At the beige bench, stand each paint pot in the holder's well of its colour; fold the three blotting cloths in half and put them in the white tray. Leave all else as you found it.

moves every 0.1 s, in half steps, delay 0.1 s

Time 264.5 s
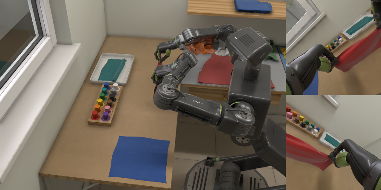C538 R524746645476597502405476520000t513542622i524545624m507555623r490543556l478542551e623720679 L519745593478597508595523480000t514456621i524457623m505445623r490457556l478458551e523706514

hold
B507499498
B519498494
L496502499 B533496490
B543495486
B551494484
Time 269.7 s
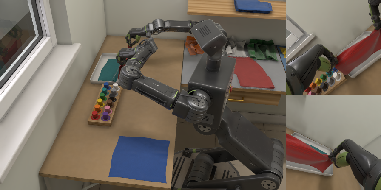C538 R477744689463593509412462530000t513542622i524545624m507555623r490543556l478542551e588722697 L467742639465592515587538470000t514455621i524457623m505445623r490457556l478458551e485707550

R451498529502504508500 L451500529504504507500e505508515
R451498529504504507500 L451498529504502507500
R452496526504502507500 L453496528504502507500e504526520
R454498524504502507500 L454500526504502507500e502538520
R455500521504502507500 L455502521504502507500e504530518
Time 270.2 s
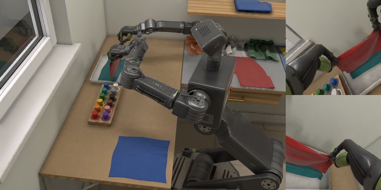C538 R465744697458590512416457532000t513542622i523545624m507555623r490543556l478542551e580723696 L454742647461590518584543468000t514455621i524457623m505445623r490457556l478458551e486710553

R455502518501502506500 L457504517503502505500e506518517
R456502513501502506500 L456502513503502505500e506508511
R459504509 L457504509
R461504508 L461506508503500504500
R460504506501500504500 L461506508
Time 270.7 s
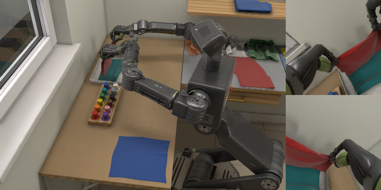C538 R452745702454588514418452532000t513542622i523545624m507555623r490543556l478542551e570724693 L442744652457588520582548468000t514455621i524457623m505446623r490457556l478458551e487715557

R460506504 L460506504
R464506505 L464504503502500502500
R468504503502500502500 L470504504
R476504503 L476504503
R482502502 L482502500500500502500
